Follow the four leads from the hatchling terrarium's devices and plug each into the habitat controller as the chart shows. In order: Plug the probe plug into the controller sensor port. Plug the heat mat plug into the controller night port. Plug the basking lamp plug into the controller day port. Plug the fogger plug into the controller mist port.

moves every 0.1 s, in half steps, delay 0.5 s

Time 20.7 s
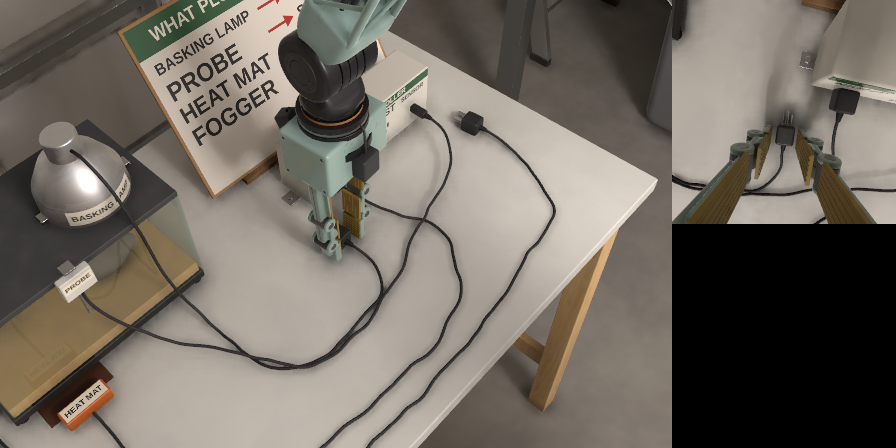C552 R489727422500600500564500577037e534542378

R500468500
R504440505500502500500
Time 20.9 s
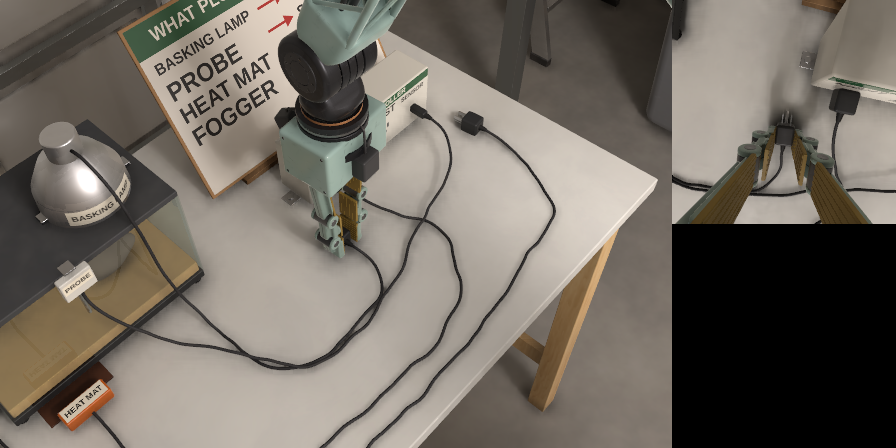C552 R489727422500600500564500577026e534542378

R523432527500504500500
R542454555500504500500
R560476576498504499500
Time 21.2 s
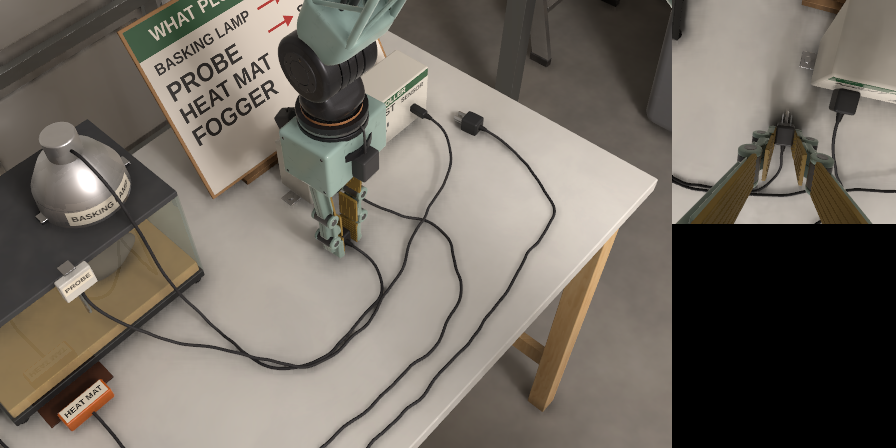C552 R489727422500600500564500577026e534542378

R565492584498506499500
R562506589501506498500
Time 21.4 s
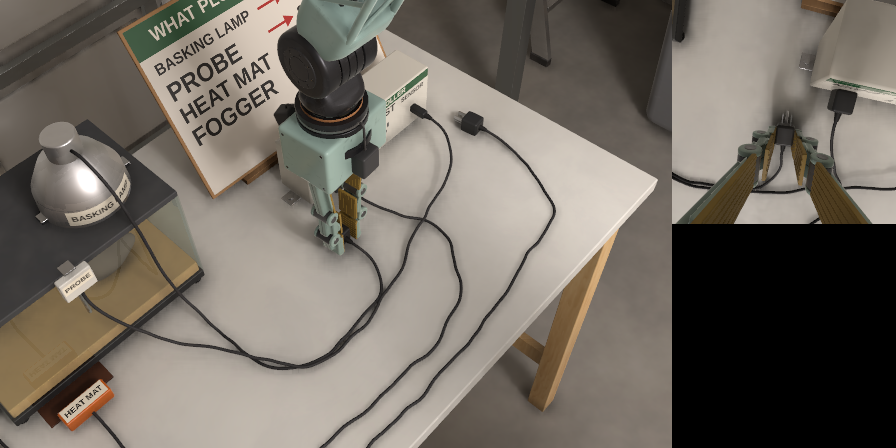C552 R490721422500600500565500576026e536538376

R552514586501506498500
R520524569
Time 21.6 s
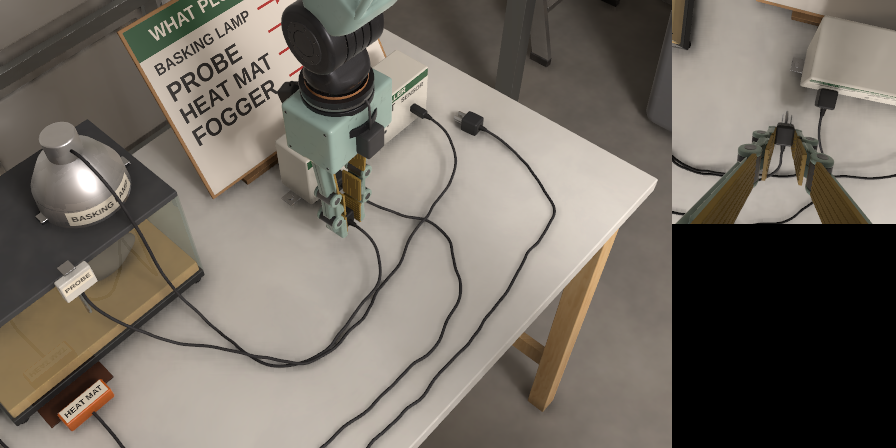C552 R494716427500600501566500575026e541535377

R493534549
R484528523505502499500
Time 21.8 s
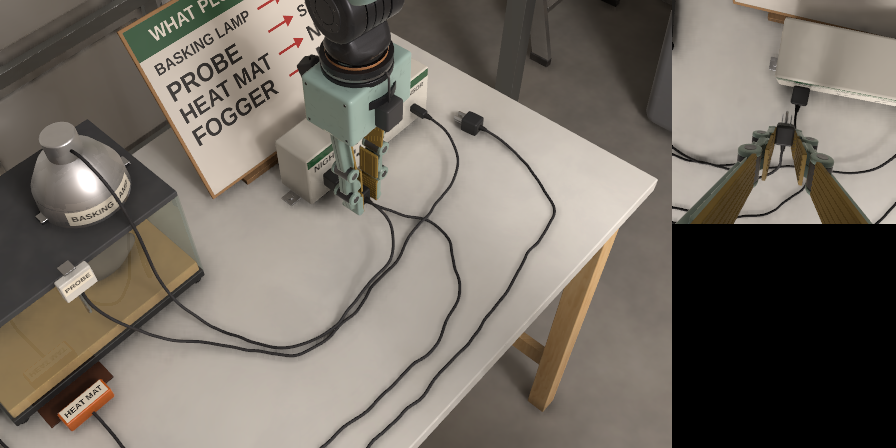C552 R501714436499600499567501574026e546535382

hold
hold
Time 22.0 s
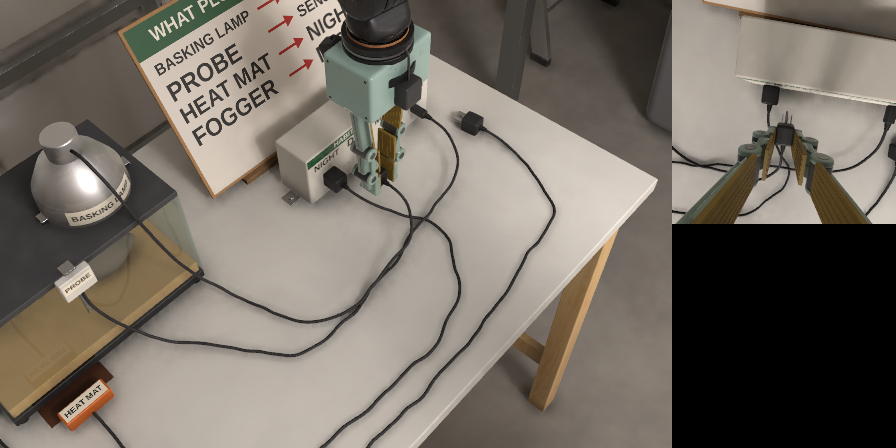C552 R507716445499600498569502573026e550538388

hold
hold
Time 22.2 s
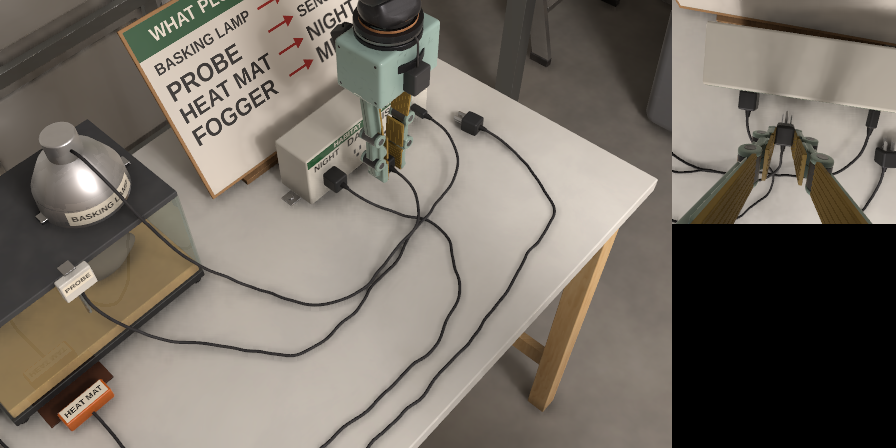C552 R506719451500600497569502572026e550543392

hold
R495502504499500497500
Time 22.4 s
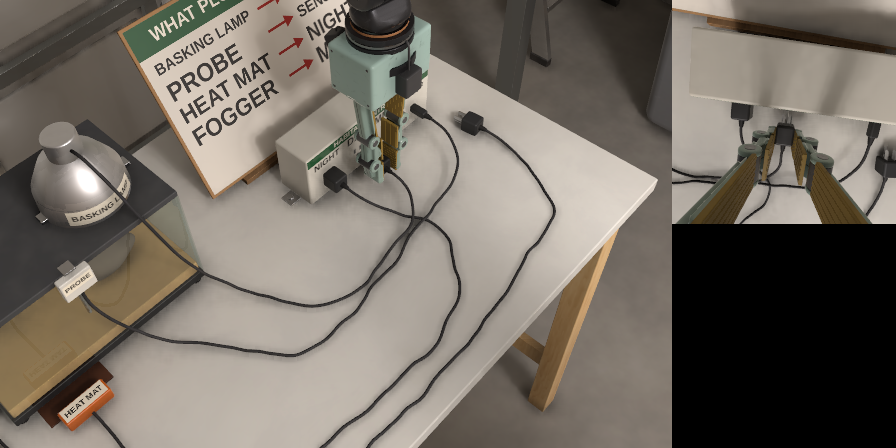C552 R505721452500600499570501571026e549544392

R491502508
R487502511
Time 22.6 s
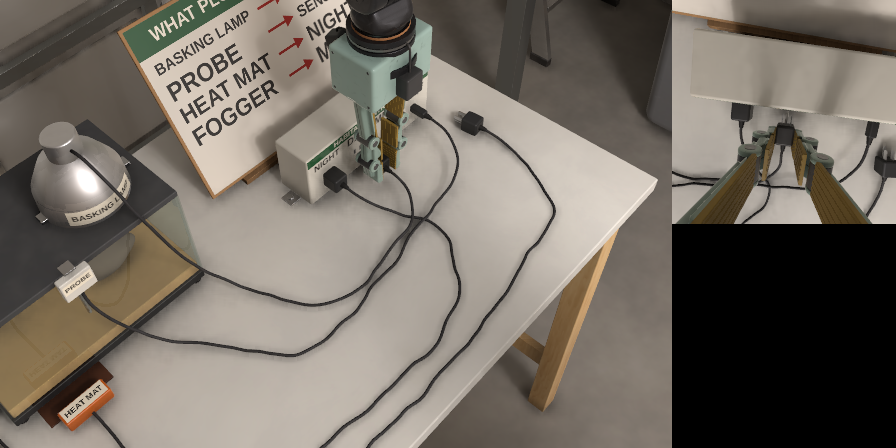C552 R505720452499600500570500572026e549543392

R486500513
R482498515
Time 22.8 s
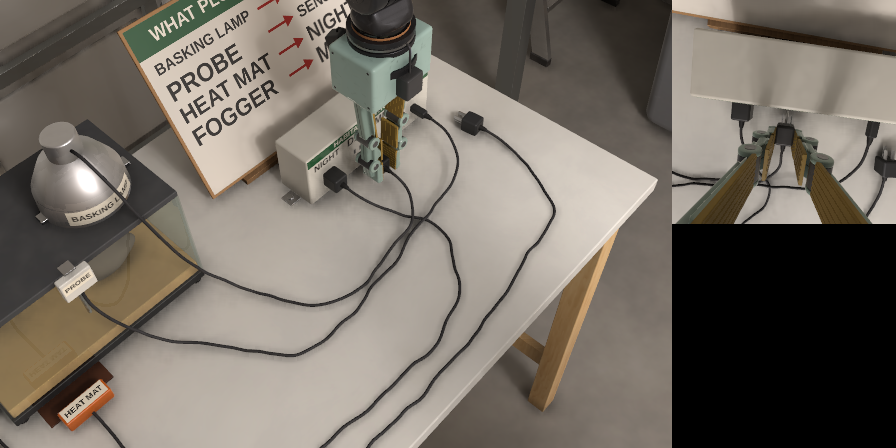C552 R505720452499600500570500572026e549544392

R476500521502498504500
R479502520
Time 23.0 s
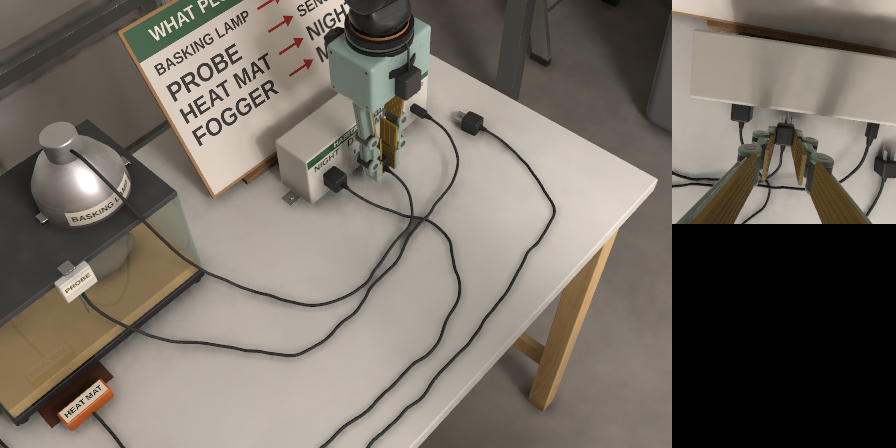C552 R504721453501600500570500572026e548545392

R482502520502500504500
R483500518
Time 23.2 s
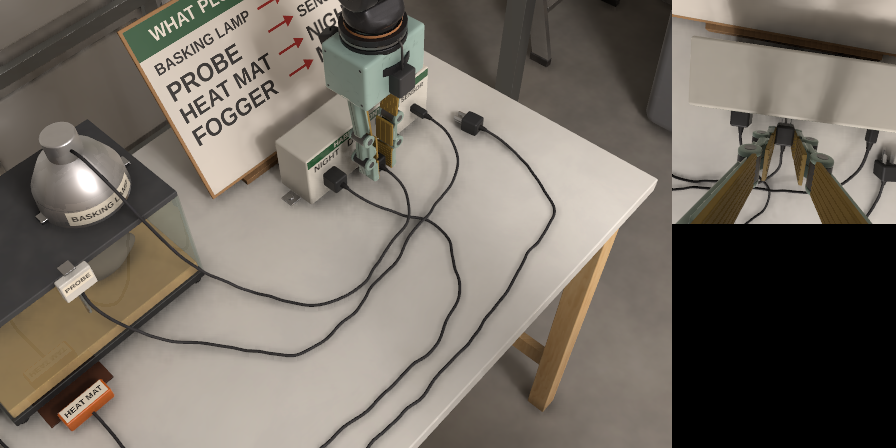C552 R503721453501600499570500571026e547546393

hold
R495500504503500502500
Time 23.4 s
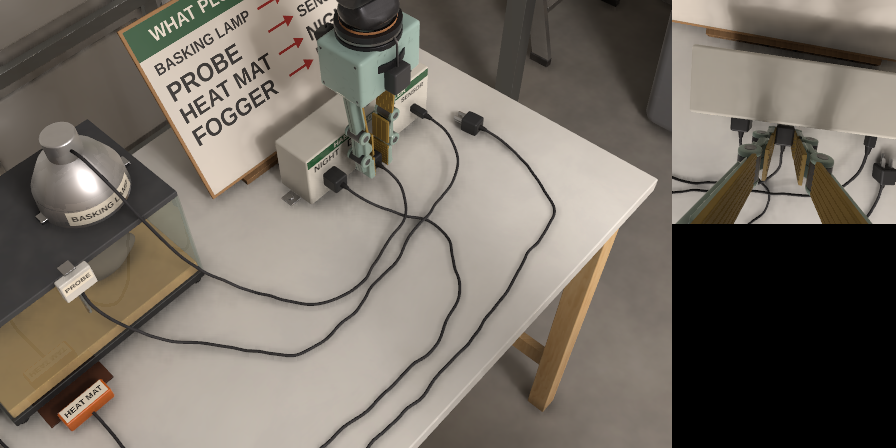C552 R501721455501600499570500572026e547547393

R502500497
R505500496502500501500
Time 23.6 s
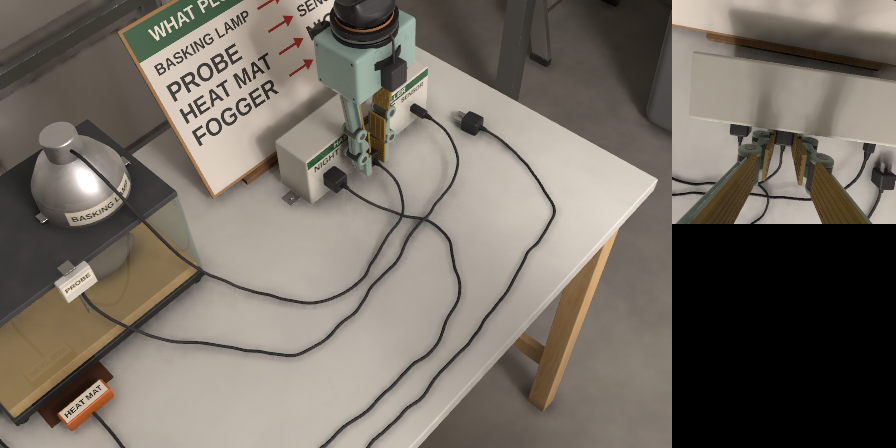C552 R500721456501600499569500572026e546548394

hold
hold
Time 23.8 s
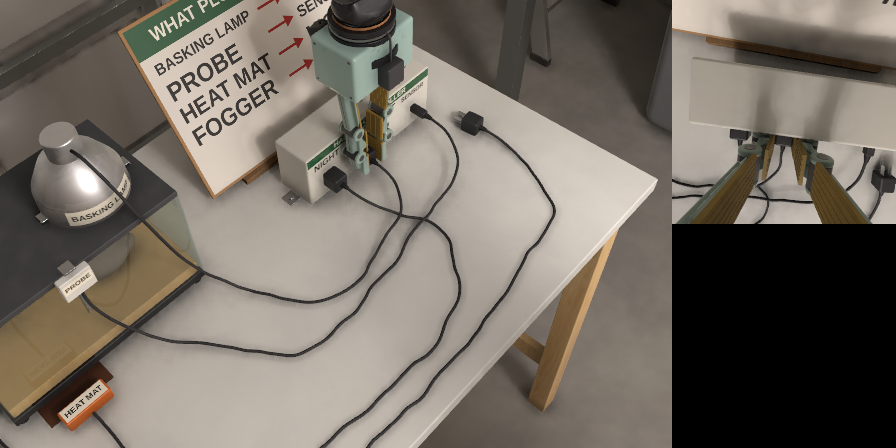C552 R500721457501600499570500572026e546549394

R502500497498500499517
hold
